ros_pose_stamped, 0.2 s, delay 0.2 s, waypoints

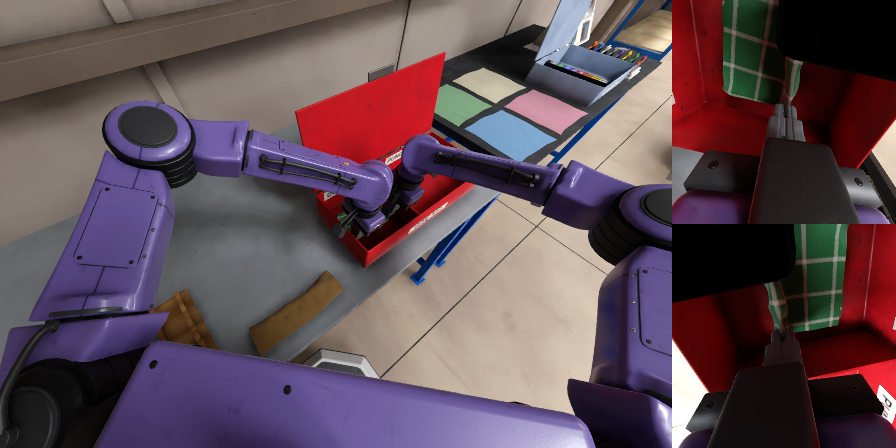R 551 -76 58, 2 14 -99, 69 71 12, 4. L 468 5 59, 11 6 -99, -69 -71 -12, 4. Base. Head 9 56. Camera 120 10 601, 55 8 -83, 15 -99 0
right_pose: {position: {x: 0.5508, y: -0.0759, z: 0.0582}, orientation: {x: -0.373, y: -0.925, z: -0.071, w: 0.019}}
right_gripper: {position: 0.0041}
left_pose: {position: {x: 0.4680, y: 0.0048, z: 0.0591}, orientation: {x: -0.925, y: 0.376, z: -0.038, w: 0.047}}
left_gripper: {position: 0.0040}
base: {forward: 0.0000, left: 0.0000, turn_left: 0.000}
head: {pan: 0.151, tilt: 0.978}

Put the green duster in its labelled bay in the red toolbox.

right_pose: {position: {x: 0.5426, y: -0.0839, z: 0.0471}, orientation: {x: -0.375, y: -0.926, z: -0.045, w: 0.029}}
right_gripper: {position: 0.0051}
left_pose: {position: {x: 0.4598, y: -0.0032, z: 0.0480}, orientation: {x: -0.926, y: 0.376, z: -0.028, w: 0.021}}
left_gripper: {position: 0.0043}
head: {pan: 0.151, tilt: 0.976}
